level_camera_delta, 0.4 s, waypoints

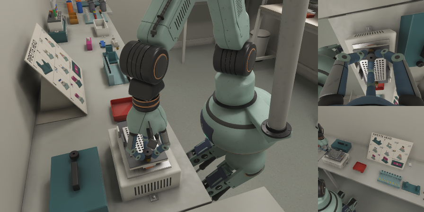R -30 451 423, 0 100 0, -94 -1 35, 20, tips 0 -18 147, 16 10 146, -16 9 146. Base. Camera 587, 0 59 81, 100 0 0

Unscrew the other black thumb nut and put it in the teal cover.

R500499500500396500485t500511495i488492494m512493494
